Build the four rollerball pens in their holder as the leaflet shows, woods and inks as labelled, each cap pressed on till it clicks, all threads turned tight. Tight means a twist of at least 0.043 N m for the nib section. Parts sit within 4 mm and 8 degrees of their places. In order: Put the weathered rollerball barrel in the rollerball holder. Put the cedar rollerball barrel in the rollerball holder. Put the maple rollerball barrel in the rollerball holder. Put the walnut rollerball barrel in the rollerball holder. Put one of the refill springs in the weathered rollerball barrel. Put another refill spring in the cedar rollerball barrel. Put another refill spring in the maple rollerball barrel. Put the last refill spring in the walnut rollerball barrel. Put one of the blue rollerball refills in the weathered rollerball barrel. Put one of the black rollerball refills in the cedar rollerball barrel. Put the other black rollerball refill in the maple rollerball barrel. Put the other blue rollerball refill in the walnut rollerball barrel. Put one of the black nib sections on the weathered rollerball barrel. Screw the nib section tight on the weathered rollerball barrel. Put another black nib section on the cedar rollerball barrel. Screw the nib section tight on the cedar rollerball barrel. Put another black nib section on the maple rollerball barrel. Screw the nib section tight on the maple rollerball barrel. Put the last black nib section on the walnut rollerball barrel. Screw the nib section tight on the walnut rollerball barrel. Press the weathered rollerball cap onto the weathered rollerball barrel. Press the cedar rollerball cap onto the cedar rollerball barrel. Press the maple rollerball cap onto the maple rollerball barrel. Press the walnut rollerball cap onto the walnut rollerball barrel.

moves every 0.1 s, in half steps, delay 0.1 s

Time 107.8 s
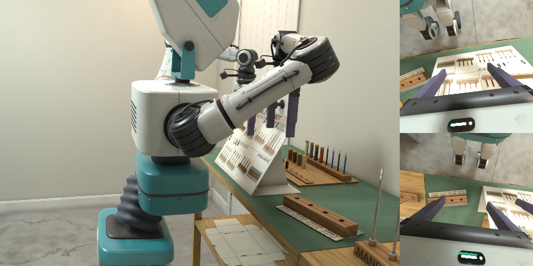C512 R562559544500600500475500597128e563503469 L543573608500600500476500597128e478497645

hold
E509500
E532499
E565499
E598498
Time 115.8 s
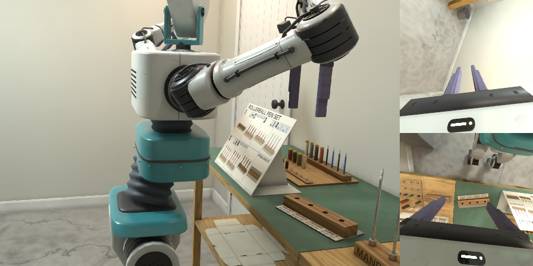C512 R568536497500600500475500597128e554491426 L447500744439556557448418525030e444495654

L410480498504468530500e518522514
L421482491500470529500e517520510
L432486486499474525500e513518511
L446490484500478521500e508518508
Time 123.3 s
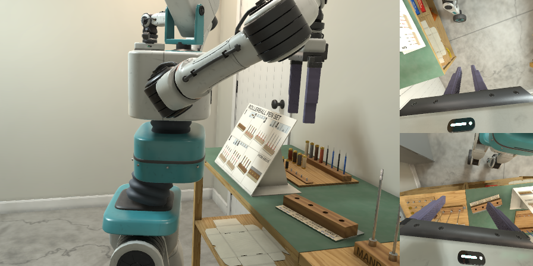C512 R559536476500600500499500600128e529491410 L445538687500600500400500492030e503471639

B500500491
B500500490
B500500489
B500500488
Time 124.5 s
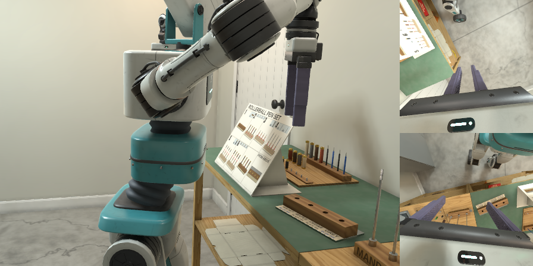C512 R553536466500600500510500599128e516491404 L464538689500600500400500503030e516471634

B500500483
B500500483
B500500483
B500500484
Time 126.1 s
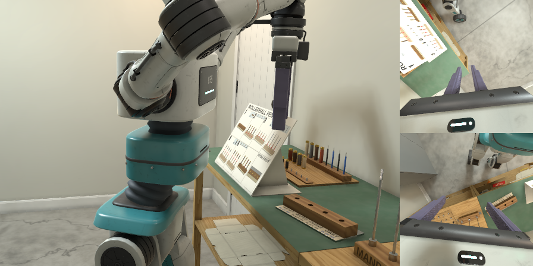C512 R543536454500600500525500597128e497491398 L489538688500600500402500518030e532471626

B500500499
hold
B500500498
B500500497
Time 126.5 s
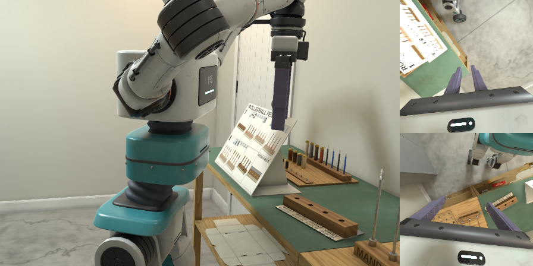C512 R543536454500600500525500597128e497491398 L489538688500600500402500518030e532471626

B500500497
B500500497
B500500496
B500500495
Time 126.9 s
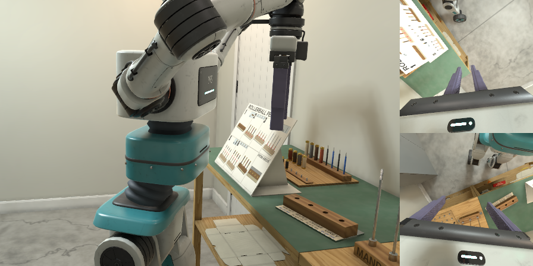C512 R542536453500600500526500596128e496491398 L491538688500600500402500519030e533471626

B500500495
B500500494
B500500494
B500500493
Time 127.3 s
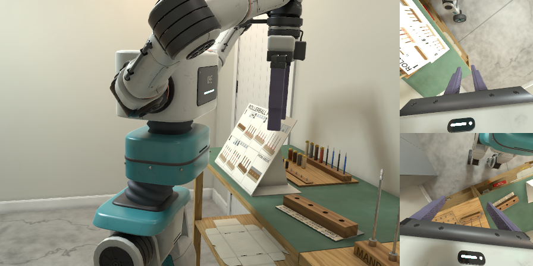C512 R541536452500600500528500596128e494491398 L494538687500600500402500521030e535471625

B500500493
B500500493
B500500493
B500500492
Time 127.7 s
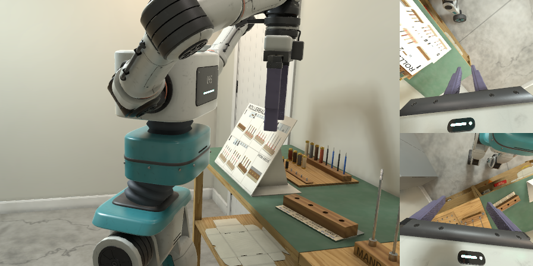C512 R539536451500600500530500595128e491491397 L497538687500600500403500523030e537471623

B500500492
B500500492
B500500491
B500500491
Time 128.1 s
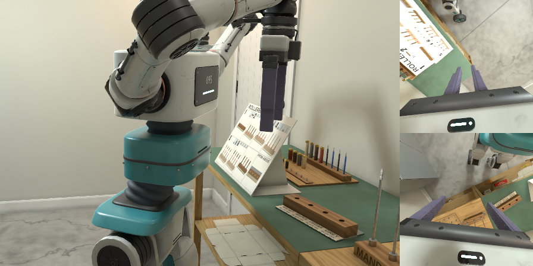C512 R537536449500600500532500595128e488491397 L502538686500600500403500526030e539471622

B500500491
B500500491
B500500491
B500500492
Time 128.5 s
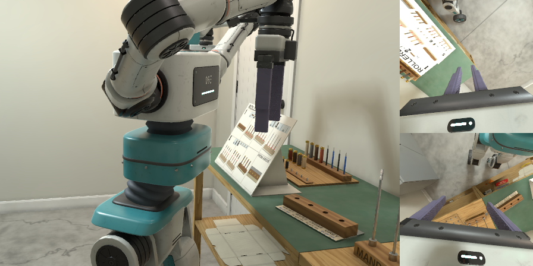C512 R535536447500600500535500594128e484491396 L506538685500600500404500528030e542471620

B500500492
B500500491
B500500491
B500500492
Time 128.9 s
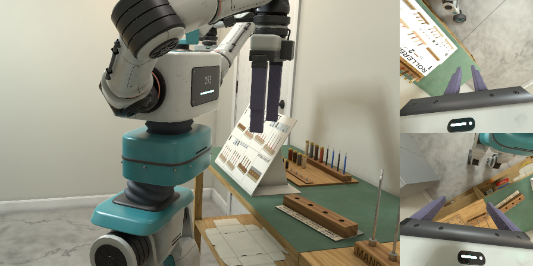C512 R533536445500600500538500593128e481491396 L510538684500600500405500531030e544471618

B500500492
B500500492
B500500493
B500500493
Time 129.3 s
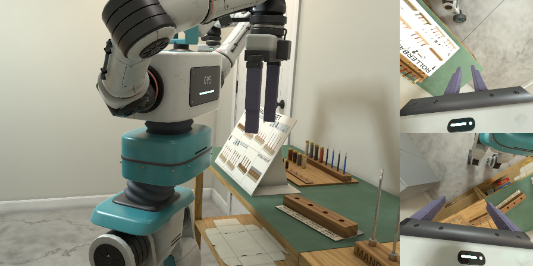C512 R531536444500600500540500592128e478491396 L514538683500600500406500533030e547471616

B500500493
B500500494
B500500494
B500500494
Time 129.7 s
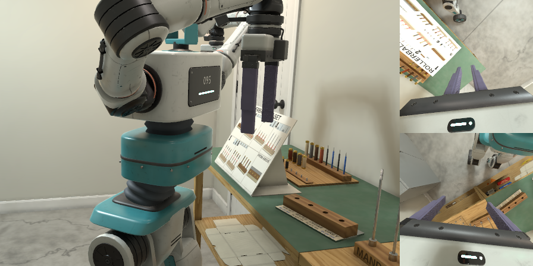C512 R530536443500600500542500591128e475491396 L517538682500600500406500535030e549471614

B500500495
B500500496
B500500496
B500500497
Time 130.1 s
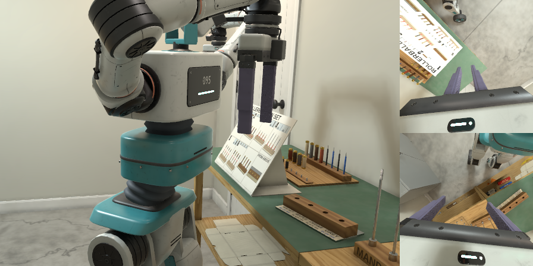C512 R528536442500600500543500590128e473491396 L520538682500600500407500536030e550471613

B500500497
hold
B500500498
hold
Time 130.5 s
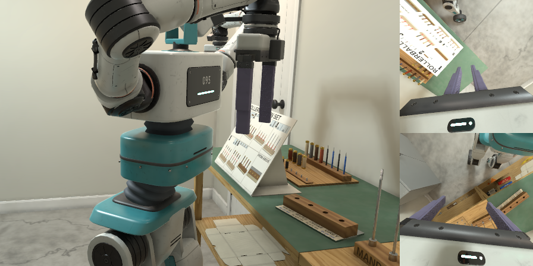C512 R528536441500600500544500590128e472491396 L521538681500600500407500537030e551471612

hold
B500500495
B500500485
B500500473
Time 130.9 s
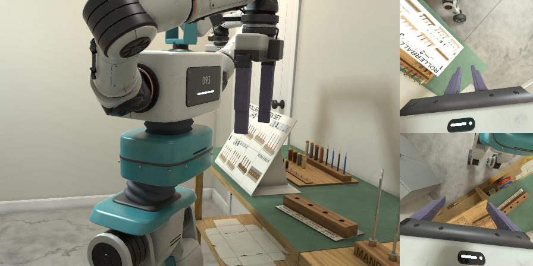C512 R527536441500600500545500589128e471491396 L523538681500600500408500538030e551471612

R499500497 L501498498 B500500461
B500500451
L503500499 B500500442
B500500434
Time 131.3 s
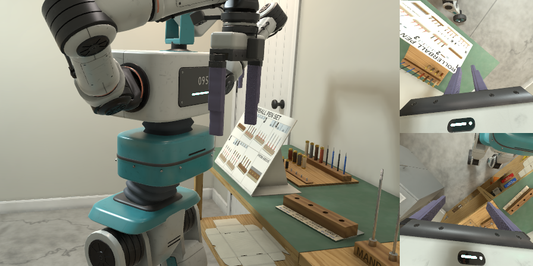C512 R517536435500600500554500584128e456491397 L539538674500600500412500548030e561471602

B500500429
R498500499 B500500426
B500500425
B500500426
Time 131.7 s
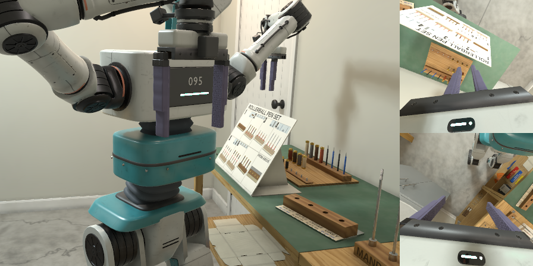C512 R494536426500600500573500569128e429491403 L574538653500600500426500568030e576471581

B500500429
B500500434
B500500441
B500500449
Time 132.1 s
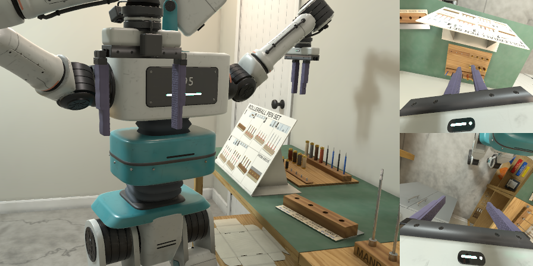C512 R473536424500600500586500552128e404491415 L599538628500600500443500582030e585471557

B500500459
R502500500 B500500471
L498500502 B500500483
L498500504
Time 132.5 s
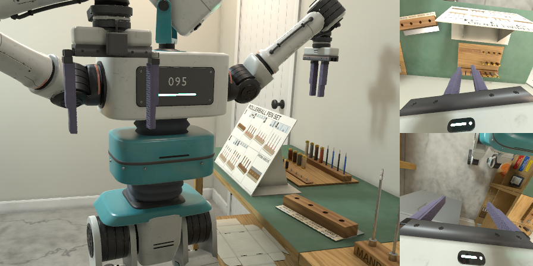C512 R462536424500600500591500542128e390491424 L609538614500600500452500588030e589471542

R502500502
hold
hold
hold
